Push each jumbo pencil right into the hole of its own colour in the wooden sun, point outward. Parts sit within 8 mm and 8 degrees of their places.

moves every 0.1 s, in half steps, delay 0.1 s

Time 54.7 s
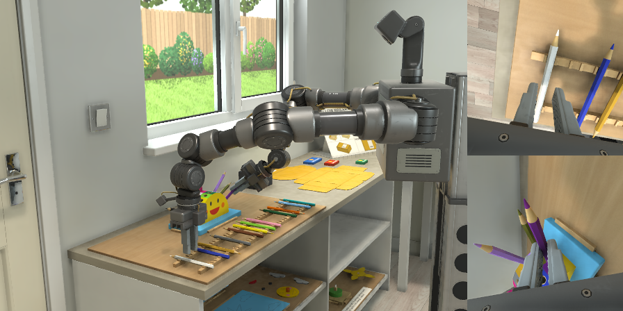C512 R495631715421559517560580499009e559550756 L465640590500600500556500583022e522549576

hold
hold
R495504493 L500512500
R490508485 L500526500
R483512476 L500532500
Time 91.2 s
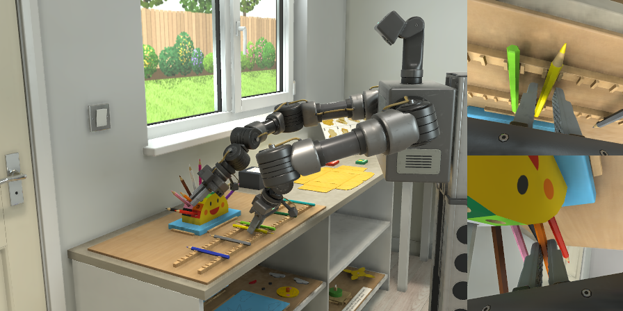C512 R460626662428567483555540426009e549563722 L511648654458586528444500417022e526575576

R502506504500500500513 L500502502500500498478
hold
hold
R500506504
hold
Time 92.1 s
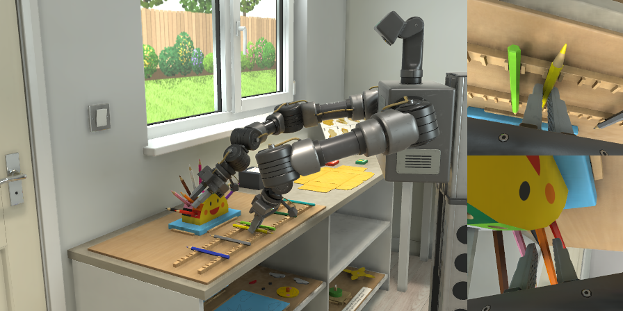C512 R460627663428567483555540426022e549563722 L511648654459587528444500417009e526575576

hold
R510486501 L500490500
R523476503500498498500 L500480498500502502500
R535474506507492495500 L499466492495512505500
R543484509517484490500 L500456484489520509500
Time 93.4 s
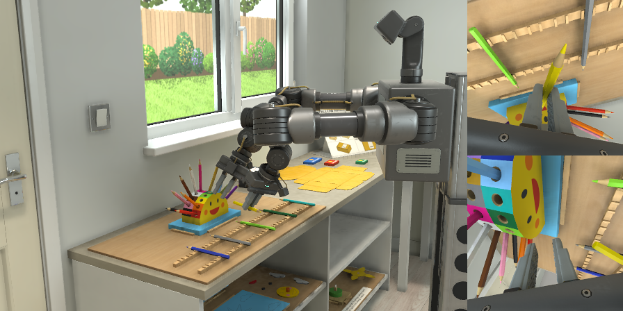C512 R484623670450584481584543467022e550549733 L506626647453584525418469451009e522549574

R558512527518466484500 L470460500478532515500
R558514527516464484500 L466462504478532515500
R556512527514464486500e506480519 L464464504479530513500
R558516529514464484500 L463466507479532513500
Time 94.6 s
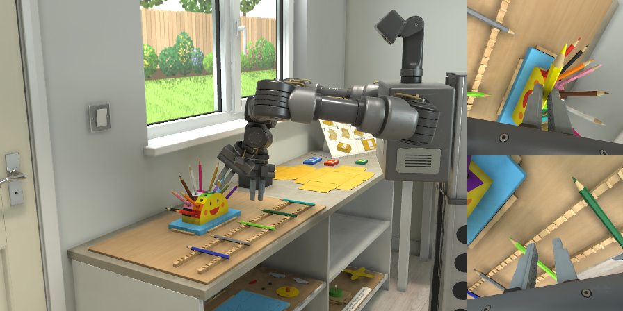C512 R518632687493598483588515546022e555542746 L483608652444581520425441529009e524533580

R550520526502462484500e503498508 L458490519475530513500
R548520526502462484500e503496508 L458492519475530513500
R546520527500462484500e503500506 L458496519475530513500
R545520525498462484500e501502506 L460500519475530513500
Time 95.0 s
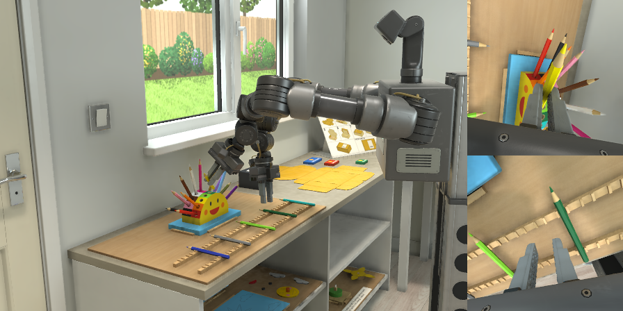C512 R527637692508598484574505567022e555542748 L474607656442579518438442553009e524531586

R539514521496466486500 L460500521475530513500
R534514518497470488500 L462504519475528511500
R521510509499482492500 L466510518473528511500
R508504503500492496500 L466508520473528511500
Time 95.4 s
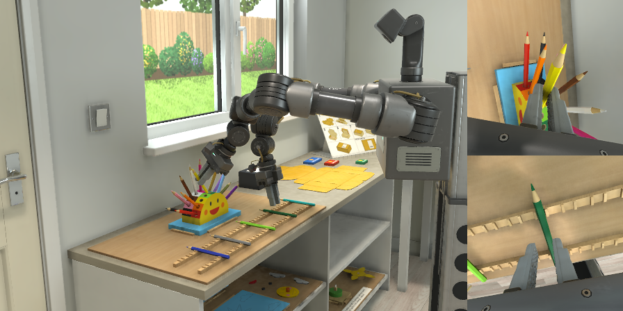C512 R535640696520597485557501582022e556543749 L466607660439577517455449573009e524530592

R502500500 L470512518475528511500
L476512515479524509500
L487512512487514506500
L497512508
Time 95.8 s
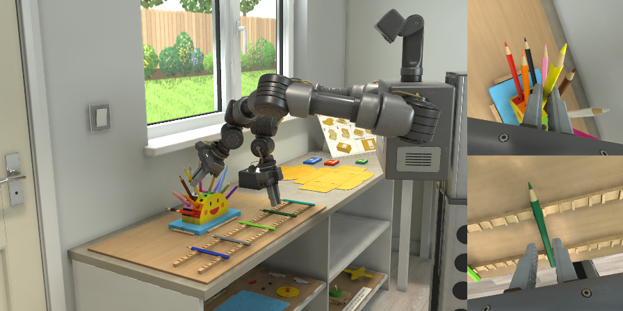C512 R535640696521597485556500583022e556543748 L461610663437576515473460587009e525531600

L505514509
L507512507
L505512505
L505510505
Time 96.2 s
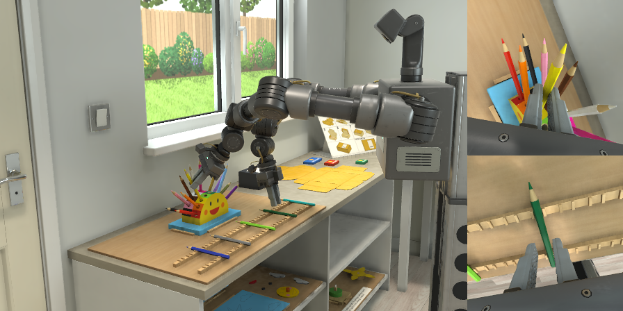C512 R535640696521597485556500583022e556543748 L461612665436576515474461588009e526533602

hold
hold
hold
R502512500 L505508505
R502526500 L507518509500502498500
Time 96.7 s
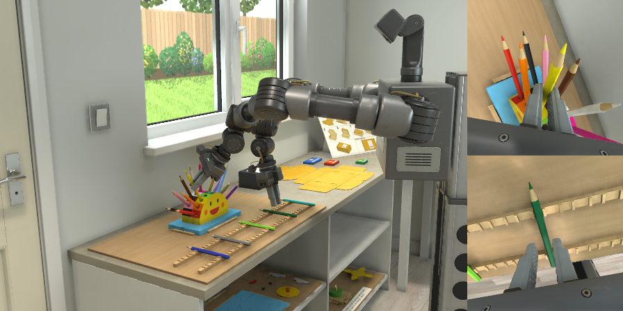C512 R535640696521597485556500583022e556543748 L462613665436575515474460588009e526534603

R504532500 L512526515
R502528500 L512528517
R502524498 L512526515
R502520498 L510522513
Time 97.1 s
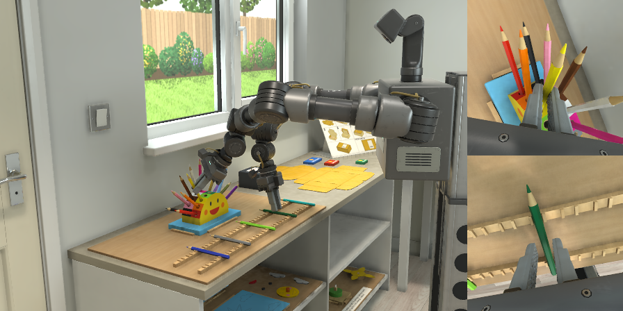C512 R536645696522597485556500583022e555547748 L463617668436576515474461588009e526537605

R502514498 L507514507
R502510500
L502506504
hold
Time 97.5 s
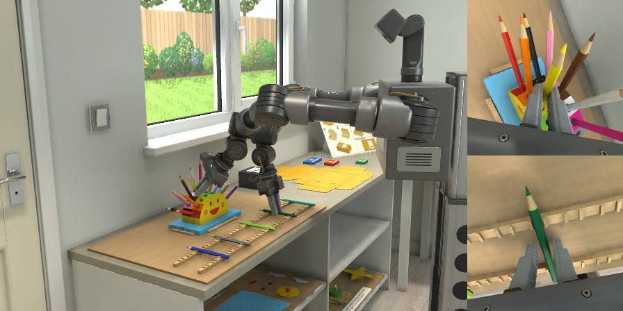C512 R536648696521597485556500583022e555549747 L464620669436575515474460588009e526539606

hold
R500502500500500500478 L504506503500500498513
hold
hold
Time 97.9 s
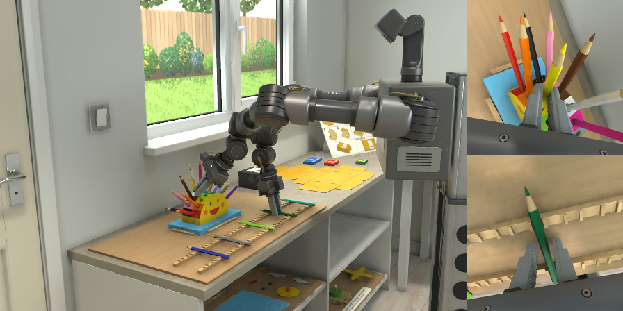C512 R536649696521597485556500583018e555550747 L464620669436575515474461588009e526539607

L502506504
hold
hold
R500500500
hold
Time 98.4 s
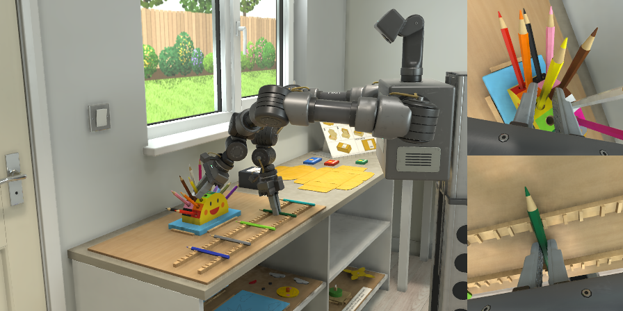C512 R536649696521597485556500583009e555550747 L465621670437576515474461588022e526539607

hold
R500492500 L512488499
R498482500500500502500 L524478495500502500500
R494468497501496512500 L534482484493510495500
R487458494501494524500 L537492473485516490500
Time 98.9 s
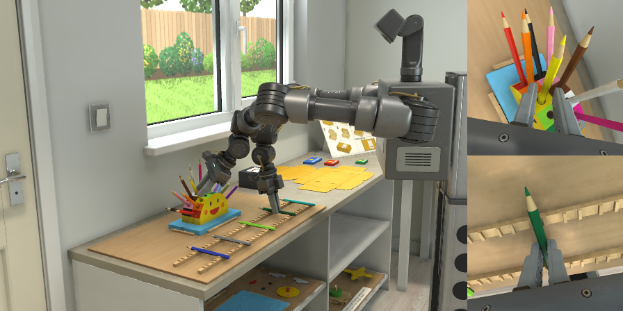C512 R536647696520597486556501583009e555549748 L467618669437576515475461589022e526538606

R476448489502490534500 L540504463478522485500
R468444488503490538500 L541508461478526483500
R460442487503488540500 L541512455477528481500
R454440486505488540500e506452497 L538514453477528481500
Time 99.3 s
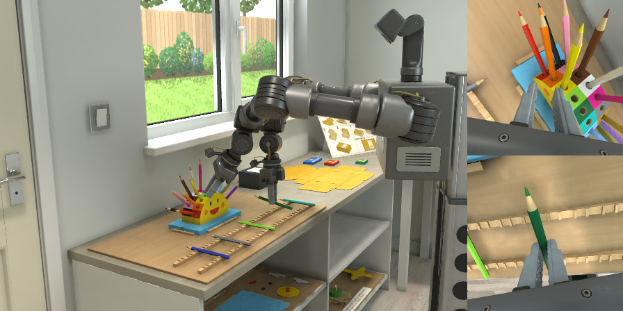C512 R531637694498599488549511587009e557541751 L475619662447584513486476596022e525533600

R448438484505490540500e503450490 L534518453477530479500e503480475
R446440485507490539500 L535520455479530478500e501484478
R442442485507490539500 L531522454481530480500
R439444483509490539500 L528526452483530480500
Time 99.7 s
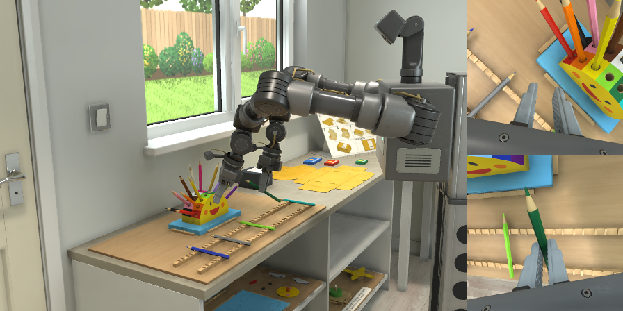C512 R520625691472596491538520591009e558532749 L482622653462592509504492600022e525529595

R435444482511490539500 L526530452485532478500
R434446484511490539500 L524532453485532478500
R432448484511490539500 L523534455485532478500
R434452486513492539500 L521534457487532479500
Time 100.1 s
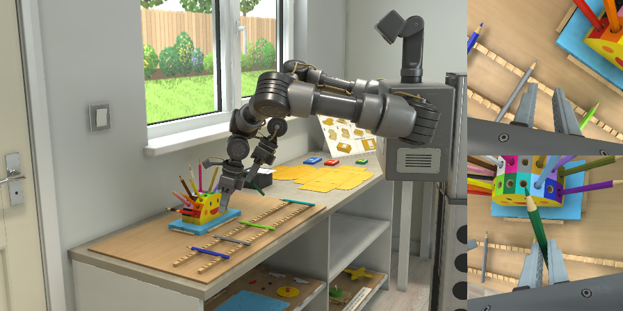C512 R507614688449586494526522594009e557526745 L488628643477597506525500597022e524530590

R434458488515492540500 L519536457489532479500
R434462488515494540500e490492465 L517540456491532479500e494532485
R434466488515494538500 L515540458493530479500e493540489
R434470490515494538500 L512536466494528481500e495534491
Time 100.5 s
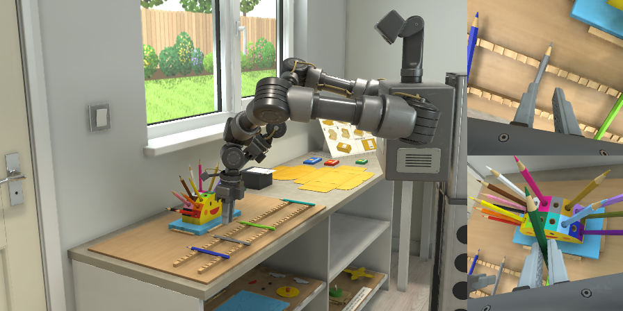C512 R494605685428569499515518597009e555524739 L491636635493600502546502589022e524534588

R438476492515496538500 L505522479497518488500e498520496
R443482495517496538500
R447488497517496538500
R451496498519498538500
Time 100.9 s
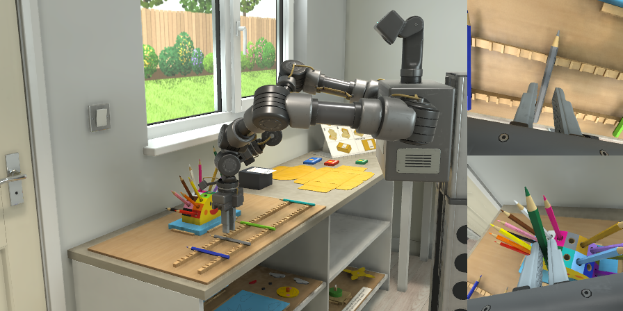C512 R482601684413549503509510599009e553526732 L492640631500600501555500583022e523539587

R458504501517500536500
R466508502516500530500
R480512504510498519500
R494514501
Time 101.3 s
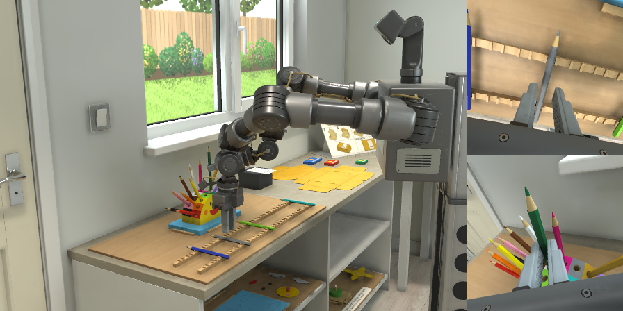C512 R474602684404527507507500600009e550532726 L492640631500600500555500583022e523538587

R502516500
R502516500
R500514502
R500512500
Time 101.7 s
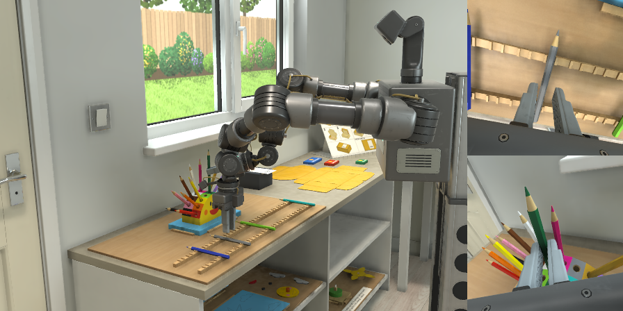C512 R474605684404526506506499600009e550533724 L492640631500600500555500583022e523538587

Re499510506
hold
hold
hold
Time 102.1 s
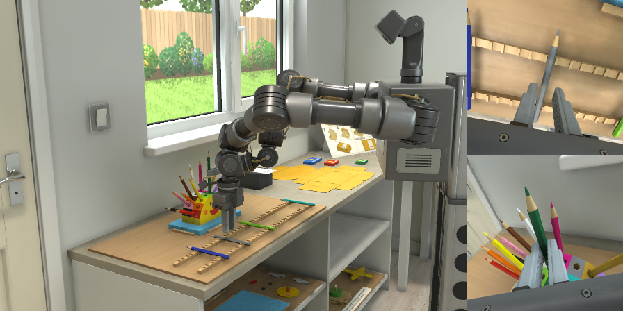C512 R474606684404526506506499600009e549535724 L492640631500600500555500583022e523538587

R500510500 L500514500
R500520500 L500526500
R500532500 L500532500
R500536500 L498528500
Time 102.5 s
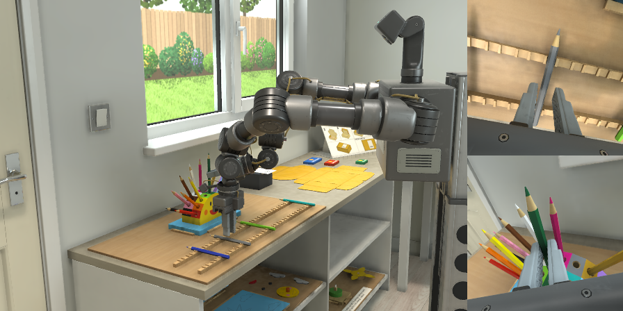C512 R474608684403525506506499600009e549536724 L492643631500600500555500583022e523540587

R500534502 L500526500
R500528500 L500520500
R500520500 L500514500
R500512500 L500510500
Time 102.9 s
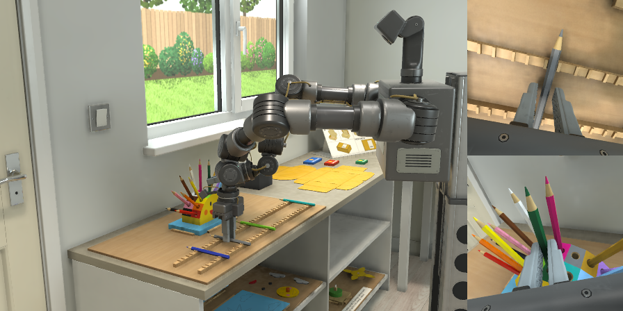C512 R474614684404526506506499600009e548539722 L492648631500600500555500583022e522544588

hold
hold
hold
R500508500500500498513 L498500502500500500478
hold
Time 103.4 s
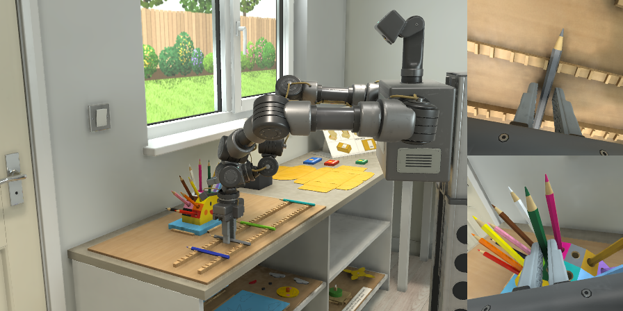C512 R474614684403525506506499600009e548540721 L492649631500600500555500583022e522545588

L498502500
hold
L502500500
R500498500
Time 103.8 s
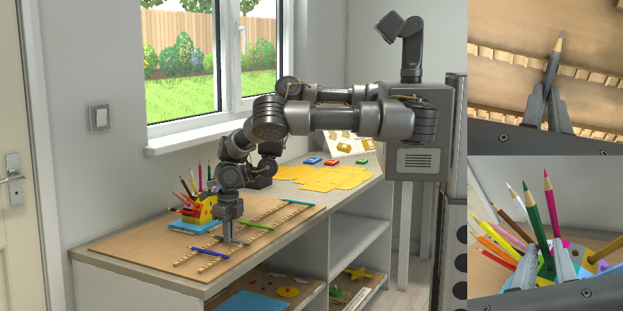C512 R474615684404526506506499600022e548540721 L492649631500600500555500583009e522545588

hold
hold
R516494500 L500492500
R532492500498500498500 L500482500
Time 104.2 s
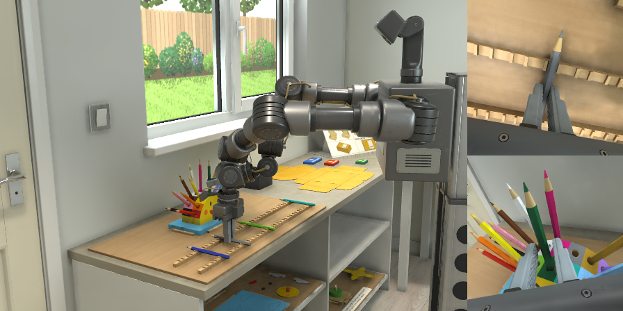C512 R474615684404526506506499600022e548540721 L492649631500600500555500583009e522545588

R543496505493500491500 L502472502505502509500
R548504510487498479500 L507468507513506521500
R552508516482498470500e516480561 L508460517518508530500
R559510519482498466500 L509454525520508532500
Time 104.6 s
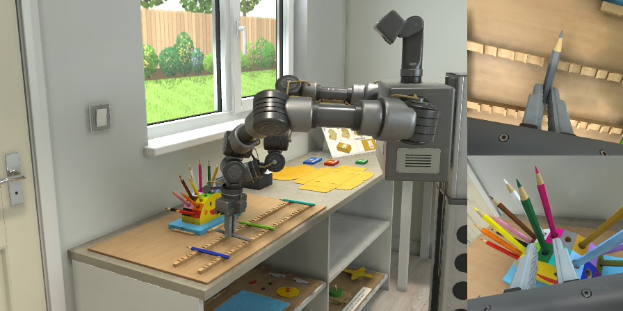C512 R482615685406535504506505600022e550540729 L493643632491599506557501582009e522541583

R562512525481498464500 L505446538522506533500
R564514530481498464500 L502444548522506533500
R564516532481500464500 L499442561520508534500
R567518534481500462500e530476563 L498440565518508534500
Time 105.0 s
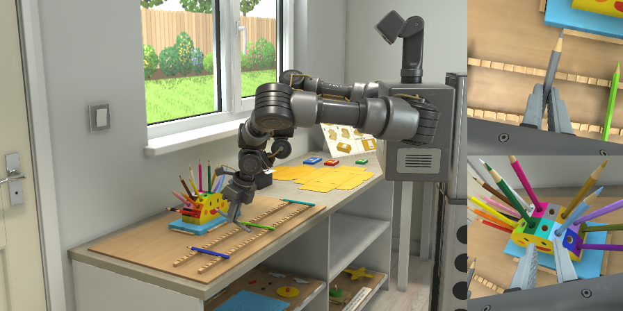C512 R495617690418556497507516598022e554536742 L494633640469593521561502580009e523536574

R565518534481502462500 L495438571519506536500
R565518536483502462500 L491438576519506536500
R567520538485502462500 L488442582519506536500e500488536
R567520540485504462500 L484442585519506536500e501490540
